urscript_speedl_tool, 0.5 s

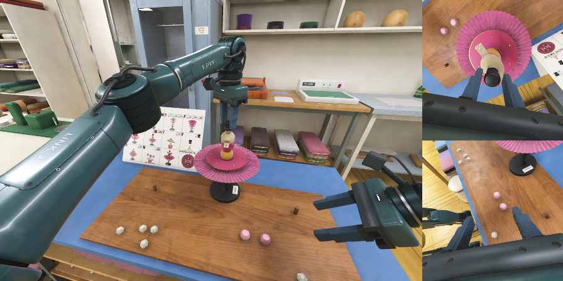R 233 315 228, -63 71 33, 46 0 89, 70. L 56 212 500, 1 100 -1, -53 2 85, 36. Base. Camera 527, 0 49 87, 100 0 0

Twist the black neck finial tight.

speedl(in_tool([0.000, 0.000, 0.000, 0.00, 0.00, 0.00]), a=5) # right
rq_move(93) # right
speedl(in_tool([0.000, 0.000, 0.000, 0.00, 0.00, -0.01]), a=5) # left
rq_move(255) # left
set_base([0.000, 0.000, 0.000])
